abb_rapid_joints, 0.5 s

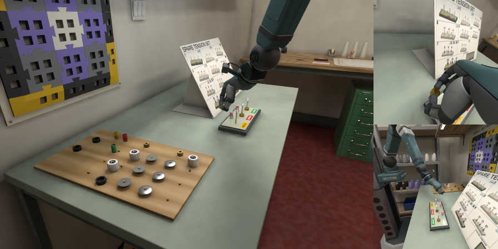R joints 43 36 121 -18 30, 472 -346 85, 30 13 -94, 39 -92 -1, 6, tips 18 31 106, 18 61 108, 7 44 65. Torso joints 655. Base. Camera 316 395 375, 32 -85 -42, -93 -36 0
MoveAbsJ [43.2,36.2,121.3,-18.3,30.5], vmax, fine, tool0;
g_MoveTo 6.0;
Set_thumb [17.8,31.4,106.2];
Set_index [18.2,60.6,108.3];
Set_middle [6.6,44.2,64.6];
Set_torso [654.9];
Set_base [0.0,0.0,0.0];

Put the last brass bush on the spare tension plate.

MoveAbsJ [49.8,36.5,121.8,-19.1,30.7], vmax, fine, tool0;
g_MoveTo 3.0;
Set_thumb [17.9,32.0,105.2];
Set_index [18.6,56.7,106.2];
Set_middle [6.6,44.2,65.0];
Set_base [0.2,0.0,0.0];
